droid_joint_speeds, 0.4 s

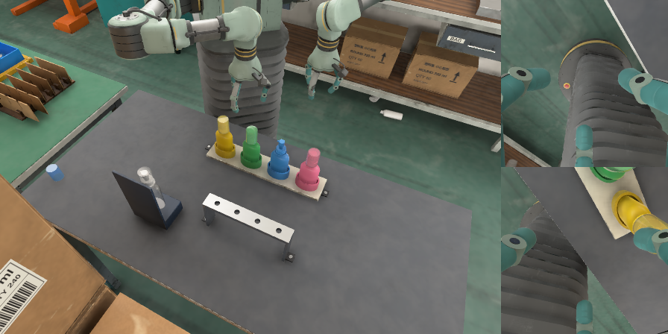R joints 101 24 -90 120 -114 108 -17, 386 -60 208, 0 0 -100, -20 -98 0, 96, tips 0 -56 147, 49 28 146, -48 28 146. L joints 120 41 -116 127 -101 87 7, 387 180 205, 0 0 -100, 69 -73 0, 70, tips 0 43 147, 37 -21 147, -37 -22 147. Torso joints 408. Base. Camera 1153 -241 861, -60 16 -79, 24 97 1

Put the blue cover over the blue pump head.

[0.12, 0.49, -0.04, 0.17, 0.08, 0.04, -0.33, 0.32, 0.000, 0.000, 0.000, 0.000, 0.000, 0.000, 0.000, 0.000, 0.000, 0.00, 0.00, 0.00, 0.00, 0.00, 0.00, 0.00, 0.51, 0.000, 0.000, 0.000, 0.000, 0.000, 0.000, 0.000, 0.000, 0.000, 0.000, 0.000, 0.000, 0.000]
